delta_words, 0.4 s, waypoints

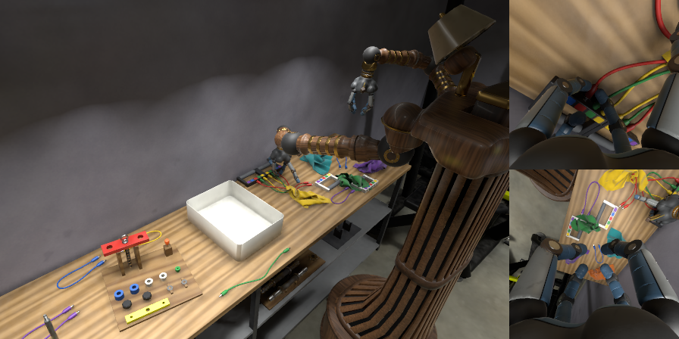R 582 683 1677, 0 100 0, -41 0 91, 44, tips 0 -32 178, 31 0 179, 0 31 178, -32 0 179. L 210 1151 1753, 0 100 0, 70 0 -71, 162, tips 0 147 155, 17 -3 179, 0 -34 132, -14 2 179. Base. Camera 1170, 3 54 84, 100 -5 0

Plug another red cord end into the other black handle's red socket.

R right 0 tipright 1 open 1t500500500i500500500m500500500r500500500 L right 1 down 1 tipaway 0t500501499i505512499m500500501r493495501 B500500499
